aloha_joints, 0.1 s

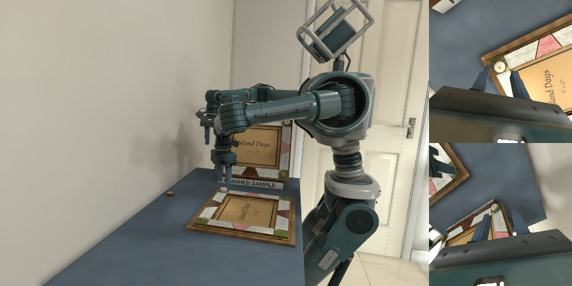R joints 92 27 -94 83 -88 87 -17, 520 -117 187, 0 0 -100, 95 -30 0, 44. L joints 80 25 -101 97 -97 71 -55, 421 47 69, -5 -10 -99, -79 61 -3, 44. Torso joints 429. Base. Camera 174 1181 430, 25 -95 -18, -97 -26 4
[1.400, 0.436, -1.764, 1.698, -1.689, 1.246, -0.953, 0.40, 1.601, 0.475, -1.645, 1.446, -1.535, 1.515, -0.297, 0.40, 0.429, 0.000, 0.000, 0.000]

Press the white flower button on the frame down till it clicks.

[1.419, 0.368, -1.807, 1.688, -1.749, 1.301, -0.872, 0.40, 1.601, 0.474, -1.645, 1.446, -1.535, 1.515, -0.297, 0.40, 0.429, 0.000, 0.000, 0.000]
